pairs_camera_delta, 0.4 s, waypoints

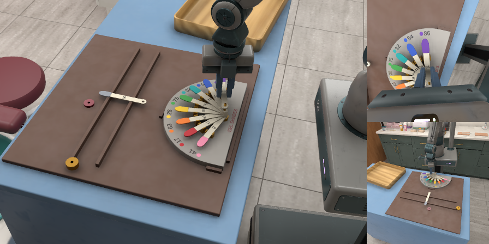R 97 -73 1050, -1 70 71, 100 0 1, 13. Camera 1657, 2 -70 -71

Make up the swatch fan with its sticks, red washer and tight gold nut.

position x=+0 y=+5 z=+5 rotation rx=+0.0 ry=-0.1 rz=+0.0 grip=-13
